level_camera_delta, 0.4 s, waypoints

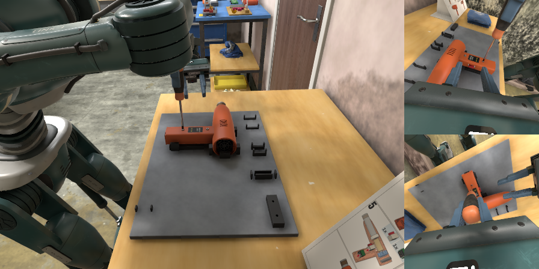R -73 276 648, 0 100 0, 18 0 98, 28. L -37 365 748, 11 45 -89, -99 1 -12, 44. Base. Camera 497, -2 57 82, 100 4 0

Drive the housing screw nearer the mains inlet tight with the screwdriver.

R500503500500589500490 L500500500500500500499 B499500500
